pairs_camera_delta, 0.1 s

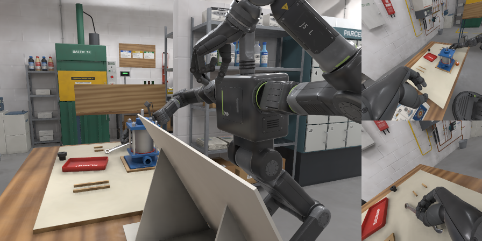R -263 100 1190, -36 64 -68, -87 5 50, 0, tips 17 40 124, 23 50 125, 6 50 125, -10 43 56, -22 42 51. L 77 -101 619, 8 86 51, 97 4 -23, 14, tips 15 -32 125, 24 -62 125, 6 -61 125, -10 -40 66, -21 -39 59. Base. Camera 343, 1 -99 -16

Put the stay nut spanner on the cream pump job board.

R: position x=+3 y=+4 z=+0 rotation rx=-1.9 ry=+1.4 rz=+0.9 thumb thumb_x=+0 thumb_y=+7 thumb_z=-2 index index_x=+0 index_y=-2 index_z=-1 middle middle_x=+0 middle_y=-4 middle_z=-2 ring ring_x=+0 ring_y=+0 ring_z=+0 little little_x=+0 little_y=+0 little_z=+0 | L: position x=+0 y=+0 z=+0 grip=+1 thumb thumb_x=+0 thumb_y=+0 thumb_z=+0 index index_x=+0 index_y=+0 index_z=+0 middle middle_x=+0 middle_y=+0 middle_z=+0 ring ring_x=+0 ring_y=+0 ring_z=+0 little little_x=+0 little_y=+0 little_z=+0 | base forward=+0 left=+0 turn_left=+0.0
